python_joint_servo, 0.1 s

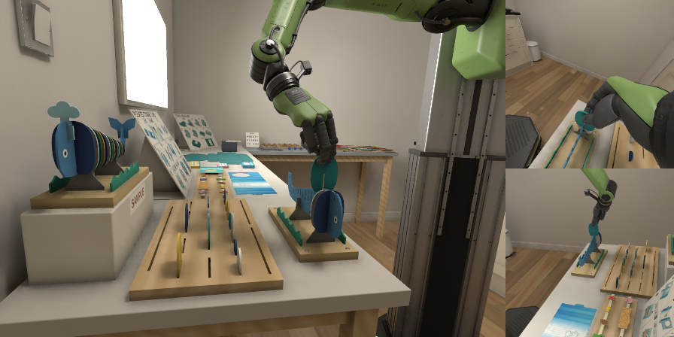R joints -54 106 82 43 94, 382 -441 184, -21 30 -93, 86 51 -2, 0, tips 16 40 125, 20 54 124, 4 52 123, -10 40 66. Torso joints 802. Base. Camera 904 -457 250, -96 -22 -18, -23 97 3
arm.servo_j([-0.947, 1.847, 1.423, 0.755, 1.632])
arm.gripper.move(0.000)
arm.move_thumb(0.016, 0.040, 0.125)
arm.move_index(0.020, 0.054, 0.124)
arm.move_middle(0.004, 0.052, 0.123)
arm.move_ring(-0.010, 0.040, 0.066)
torso.move(0.802)
base.move(0.000, 0.000, 0.000)

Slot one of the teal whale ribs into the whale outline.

arm.servo_j([-0.943, 1.848, 1.411, 0.778, 1.637])
arm.move_thumb(0.017, 0.046, 0.123)
arm.move_index(0.020, 0.050, 0.123)
arm.move_middle(0.004, 0.049, 0.122)
torso.move(0.775)
